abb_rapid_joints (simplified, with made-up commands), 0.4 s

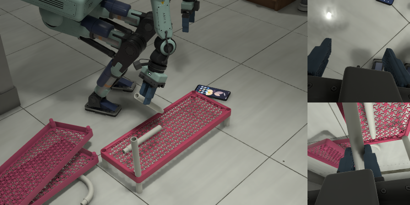R joints -4 74 -24 86 -40 28 -23, 269 -281 243, -27 -35 -90, 86 -51 -5, 21. L joints 3 56 -19 104 -2 3 -13, 294 265 296, 0 0 -100, 0 -100 0, 94. Torso joints 42. Camera 756 -1550 1222, -27 76 -59, 95 32 -3
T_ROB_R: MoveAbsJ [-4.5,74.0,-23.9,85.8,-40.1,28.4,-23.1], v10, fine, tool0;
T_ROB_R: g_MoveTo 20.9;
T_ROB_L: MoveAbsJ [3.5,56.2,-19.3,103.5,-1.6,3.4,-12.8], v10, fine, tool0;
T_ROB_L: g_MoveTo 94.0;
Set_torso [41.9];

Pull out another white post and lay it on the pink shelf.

T_ROB_R: MoveAbsJ [3.1,75.9,-13.8,81.2,-40.6,14.8,-29.2], v300, fine, tool0;
T_ROB_R: g_MoveTo 0.3;
